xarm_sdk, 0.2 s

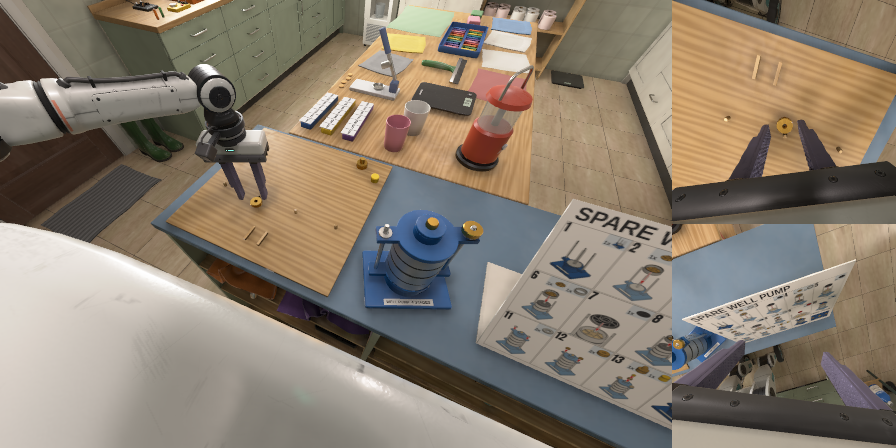R 361 -399 1201, 0 0 -100, -48 -88 0, 128. L 462 391 876, 0 -1 -100, -39 92 0, 46. Base. Head 23 54. Camera 137 28 1359, 54 23 -81, 39 -92 0
right.set_servo_cartesian([360.8, -399.5, 1201.2, 180.0, 0.1, -28.5])
right.set_gripper_position(850)
left.set_servo_cartesian([461.7, 391.2, 875.7, -179.7, -0.2, -157.4])
left.set_gripper_position(306)
base.move(0.0, 0.0, 0.0)
head.move(22.8, 54.4)

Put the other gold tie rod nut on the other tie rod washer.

right.set_servo_cartesian([361.0, -399.5, 1201.0, 180.0, 0.1, -28.5])
left.set_servo_cartesian([464.8, 392.1, 854.4, -179.7, 0.0, -157.3])
head.move(22.7, 54.3)
